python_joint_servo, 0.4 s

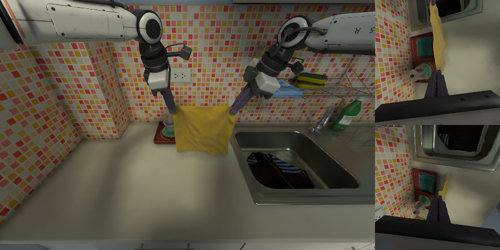R joints 129 33 -125 76 -51 64 -59, 605 -172 255, 30 30 -91, -95 5 -29, 2. L joints 126 13 -119 68 123 -70 138, 604 56 258, 29 -15 -94, -96 -6 -29, 2. Torso joints 405. Base. Head 0 34. Camera 159 0 493, 82 0 -57, 0 -100 0
right.servo_j([2.249, 0.577, -2.178, 1.332, -0.888, 1.114, -1.021])
right.gripper.move(0.002)
left.servo_j([2.197, 0.231, -2.074, 1.182, 2.148, -1.214, 2.404])
left.gripper.move(0.002)
torso.move(0.405)
base.move(0.000, 0.000, 0.000)
head.move(0.001, 0.601)

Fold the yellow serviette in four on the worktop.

right.servo_j([2.237, 0.688, -2.169, 1.539, -0.995, 1.057, -0.922])
right.gripper.move(0.003)
left.servo_j([2.227, 0.288, -2.130, 1.410, 2.125, -1.093, 2.525])
head.move(0.001, 0.603)
